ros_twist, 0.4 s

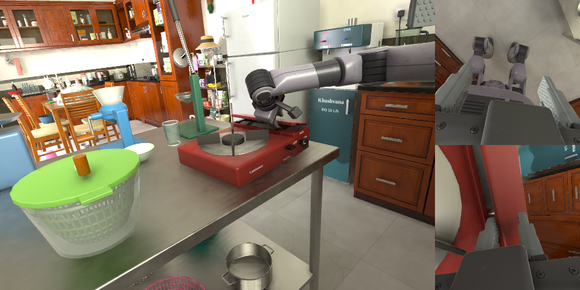R 418 -612 119, -23 -74 -63, -44 -50 75, 30. L 341 -17 350, 0 0 -100, 0 -100 0, 94. Camera 483 171 338, 16 -92 -35, -99 -12 -11

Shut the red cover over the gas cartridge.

right_twist: {linear: {x: 0.026, y: 0.029, z: -0.005}, angular: {x: -0.01, y: 0.01, z: 0.00}}
right_gripper: {position: 0.030}
left_twist: {linear: {x: 0.000, y: 0.000, z: 0.000}, angular: {x: 0.00, y: 0.00, z: 0.00}}
left_gripper: {position: 0.094}
